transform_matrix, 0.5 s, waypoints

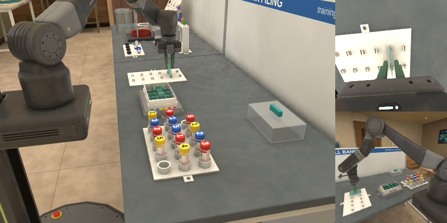R 523 454 51, 0 0 -100, 100 0 0, 18. Base. Camera 288 -889 502, 14 88 -46, 98 -18 -3
matrix: -0.005 1.000 -0.002 0.523 1.000 0.005 0.001 0.454 0.001 -0.002 -1.000 0.051; gripper: 0.018
base: 0.000 0.000 0.000

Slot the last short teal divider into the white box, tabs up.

matrix: -0.003 1.000 -0.002 0.523 1.000 0.003 0.002 0.454 0.002 -0.002 -1.000 0.051; gripper: 0.000
